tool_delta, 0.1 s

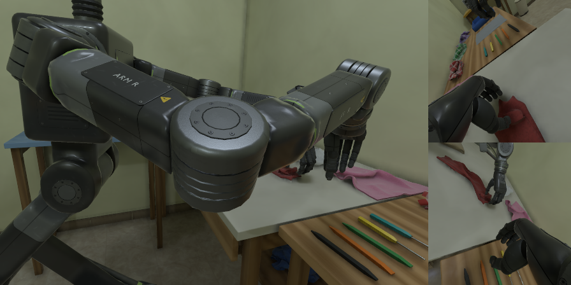R 273 197 520, 0 100 0, 42 0 91, 37, tips 15 21 124, 21 73 125, 4 73 125, -12 73 122, -28 75 109. L 293 300 799, -2 100 3, -45 -4 89, 49, tips 15 -15 124, 21 -79 125, 4 -79 125, -12 -79 122, -27 -81 109. Base. Camera 1139, 1 26 96, 100 -4 0

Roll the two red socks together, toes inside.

R500500500500500500501t500500500i500500500m500499500r500499500l500500500 L500497498500500500501t500500500i500500500m500500500r500500500l500500500 B500500500
